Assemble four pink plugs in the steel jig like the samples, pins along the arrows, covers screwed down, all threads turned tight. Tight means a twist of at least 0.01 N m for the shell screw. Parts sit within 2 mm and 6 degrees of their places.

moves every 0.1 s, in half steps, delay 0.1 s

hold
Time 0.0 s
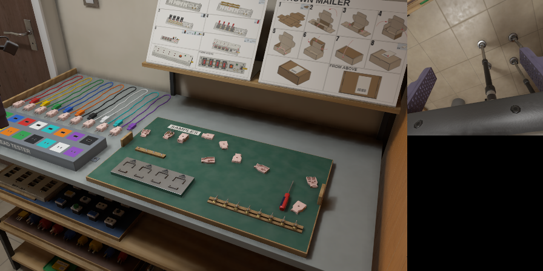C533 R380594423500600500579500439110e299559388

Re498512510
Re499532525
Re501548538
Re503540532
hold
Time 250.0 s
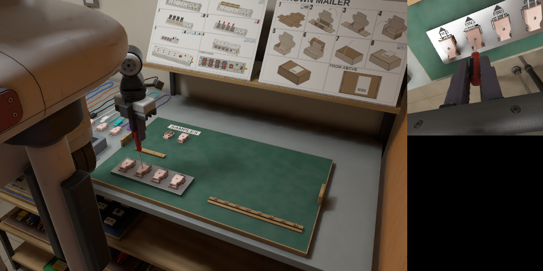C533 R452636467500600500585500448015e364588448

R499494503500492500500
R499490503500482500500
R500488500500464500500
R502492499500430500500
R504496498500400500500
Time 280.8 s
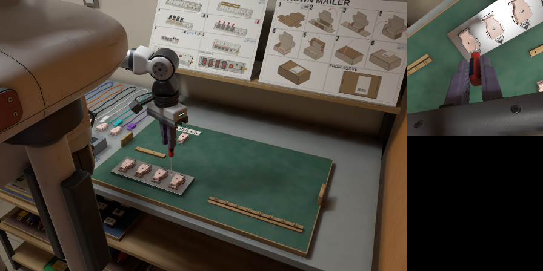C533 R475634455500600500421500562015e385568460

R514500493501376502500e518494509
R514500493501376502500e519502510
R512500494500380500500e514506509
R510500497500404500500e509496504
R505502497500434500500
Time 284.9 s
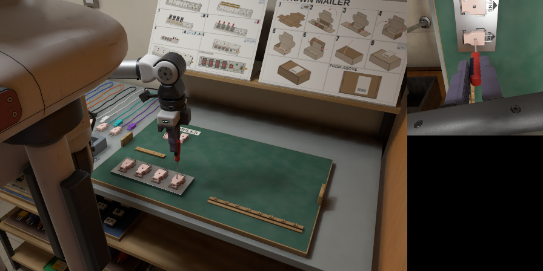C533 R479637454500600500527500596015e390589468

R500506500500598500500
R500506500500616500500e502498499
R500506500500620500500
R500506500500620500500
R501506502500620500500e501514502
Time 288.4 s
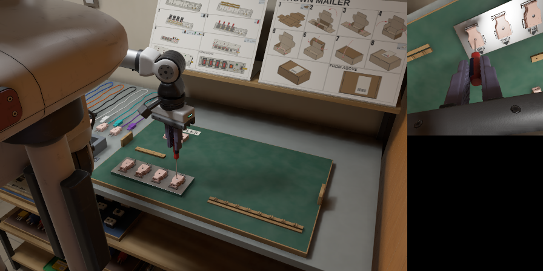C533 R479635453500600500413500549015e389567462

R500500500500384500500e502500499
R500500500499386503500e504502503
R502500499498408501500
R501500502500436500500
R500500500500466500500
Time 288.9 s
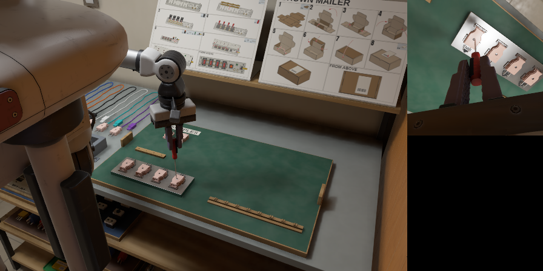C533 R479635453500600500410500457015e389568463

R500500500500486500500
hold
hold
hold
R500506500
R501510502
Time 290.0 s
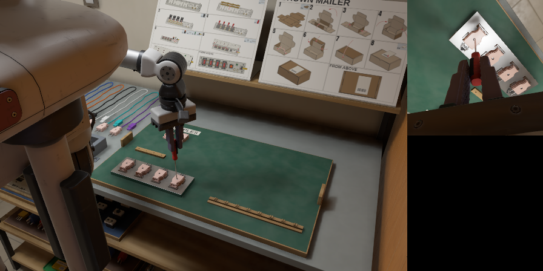C533 R479636453499600500417499444015e390566462

R507504505
R503506501
R495508496503504496500
R494508497503524496500
R495508498501548497500e491528505
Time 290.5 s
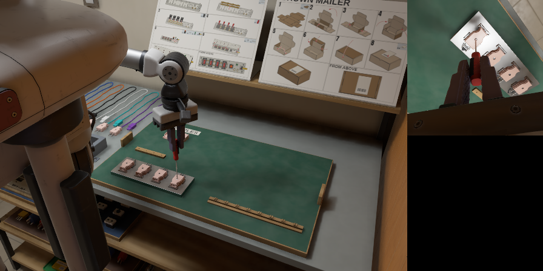C533 R480637454499600500417499444015e391566463

R497508499500578500500e495540512
R498508501500602500500
R498508501500614500500
R498508501498616501500
R500508500500616500500
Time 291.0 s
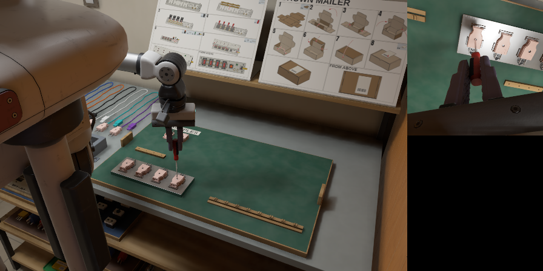C533 R479637453500600500400500509015e389574465

R498508501500618500500
R498508501500618500500
R499506503500616500500
R501506502500616500500
R501506502500616500500
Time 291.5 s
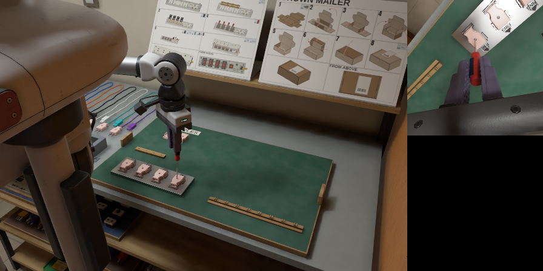C533 R479637453500600500454500589015e390582467

R501506502500618500500
R501506502499618498500
R501506502499616498500
R501506502499616498500
R501506502500616500500e504514503
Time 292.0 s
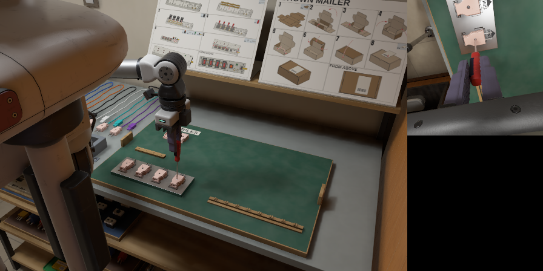C533 R479637454500600500550500587015e391589468

R500506500500618500500e497496499
R500506500500618500500
R500506500499618498500
R501506502500616500500e504516503
R502506499500616500500e497490499
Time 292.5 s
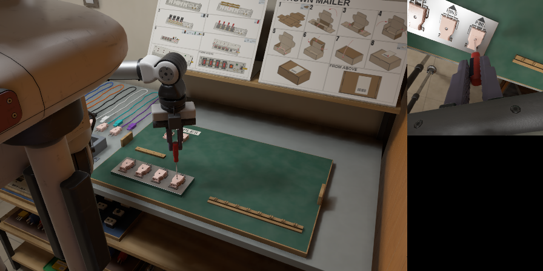C533 R479637454500600500600500505015e391592469

R502506499500616500500
R500506500500614500500
R500506500500592500500
R500504500500566500500e498508501
R500500500500536500500e499488498
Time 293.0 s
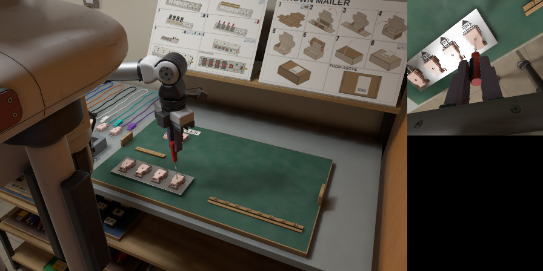C533 R479637454500600500563500422015e391593469

R500494500500512500500e494476497
R500490500500486500500e495460494
R500490500500466500500e492458493
R500496500500432500500
R498500501500404500500
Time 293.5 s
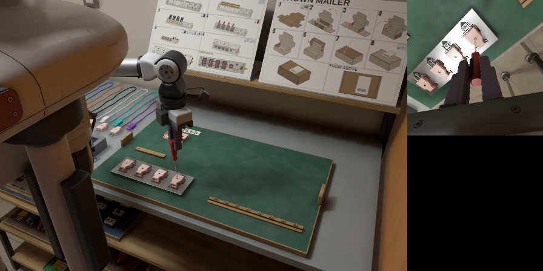C533 R479635454500600500559500420015e391586468

R498500501500386500500
R498500501500384500500
R499500498500384500500
R499500498500384500500e499478494
R499500498500382500500
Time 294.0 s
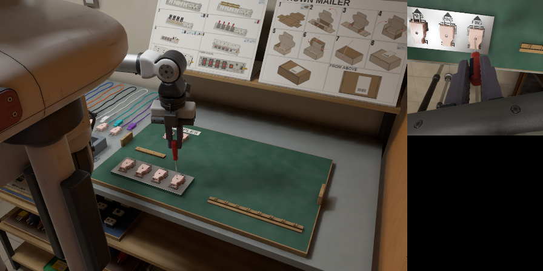C533 R479635454500600501600500499015e389578466

R500500500500382500500
R500500500500382500500
R500500500500382500500
R499500498500384500500e498468488
R499500498500384500500e499498498
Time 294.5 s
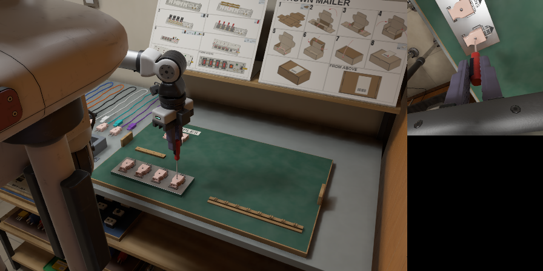C533 R479635454500600500545500590015e390568463

R499500498500384500500e497502499
R500500500500382500500e499506503
R500500500500382500500e500502500
R502500499500382500500
R500500500500384500500e502486495
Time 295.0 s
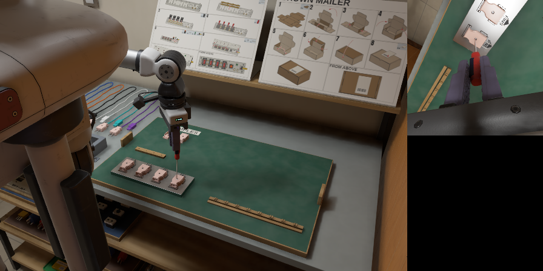C533 R479635453500600500456500590015e389569463

R500500500500384500500e502510504
R500500500500382500500e500512504
R500500500501382502500e500496500
R500500500501382502500e503498501
R502500499500388500500
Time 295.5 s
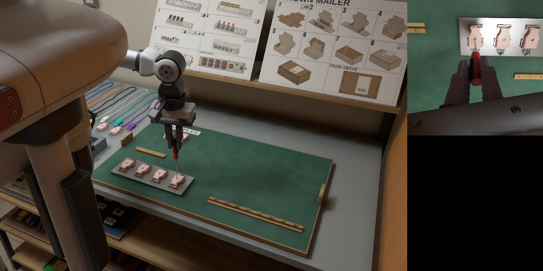C533 R479635453500600500401500510015e389568463

R500500500500408500500e499496498
R500500500500436500500e498516505
R500500500500466500500
Re503514505
hold
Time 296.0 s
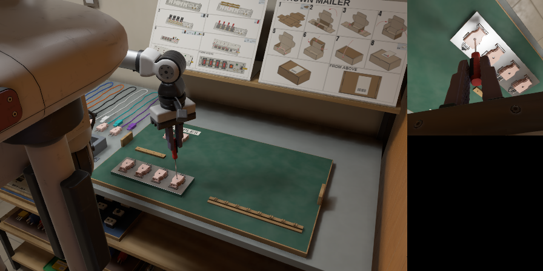C533 R479635453500600500417500445015e389569463

R502500499500500500500
hold
R500500500
R498504501
R500510500
R500512500
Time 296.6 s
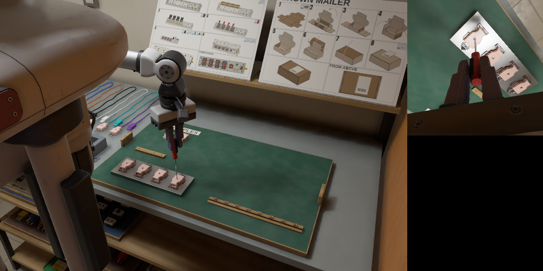C533 R479636453500600500417500444015e389570464

R503506501
R504504503
R507506505
R510506506
R510506506
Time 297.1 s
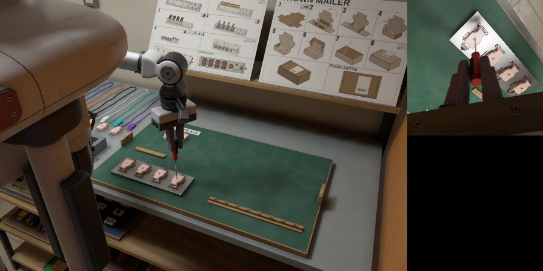C533 R479637454499600500417499444015e391570464

R506506503
R497506499
R494508497502512495500
R494508497501534497500
R497508499500564500500
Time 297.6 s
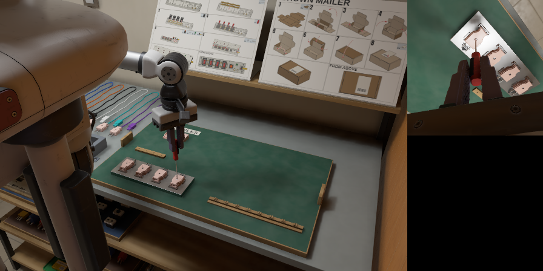C533 R480637454500600500416500446015e390571464

R500508500500592500500
R500508500500610500500
R500508500500616500500e498546513
R500508500500616500500
R500506500500616500500
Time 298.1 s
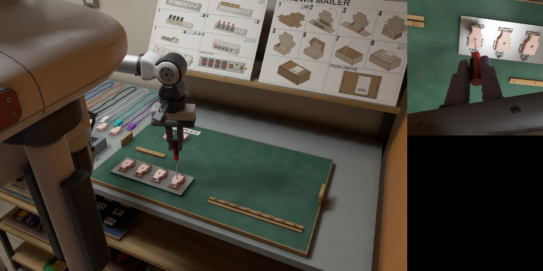C533 R479637453500600501402500519015e390578466

R500506500499618498500
R498506501499618498500
R500506500500618500500
R501506502500616500500
R501506502500616500500
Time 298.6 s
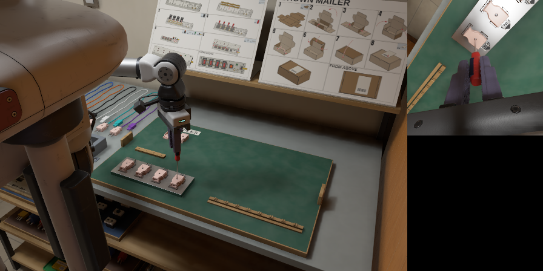C533 R479637453500600501463500593015e390586468

R501506502499616498500
R500506500499618498500e502536504
R500506500500618500500e503508501
R500506500500618500500e499492498
R501506502500616500500
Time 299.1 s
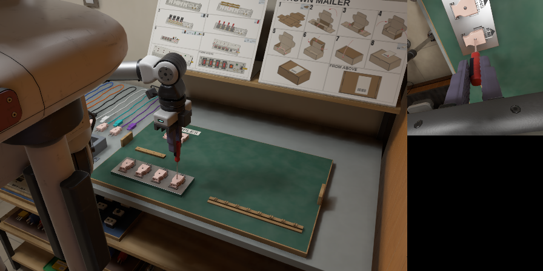C533 R479637454500600500558500581015e391591469

R501506502500616500500
R501506502500616500500e500502500
R500506500500618500500e496488497
R500506500500618500500
R500506500500618500500
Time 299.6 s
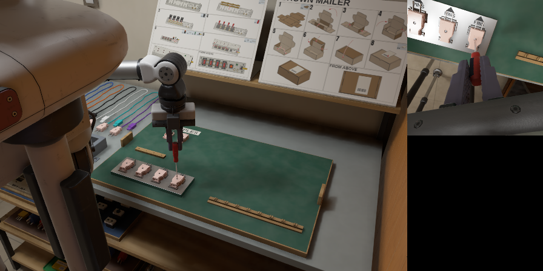C533 R479637454500600500600500495015e391590469

R501506502500616500500e501514502
R501506502500602500500e496486497
R500506500500580500500
R500502500500550500500
R500496500500524500500
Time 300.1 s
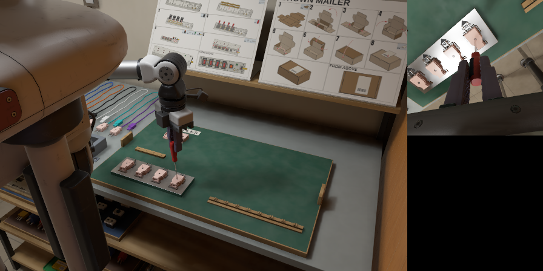C533 R479637454500600500559500419015e391590469

R500492500500500500500
R500490500500478500500
R500494500500448500500
R500498500500416500500
R500500500500394500500
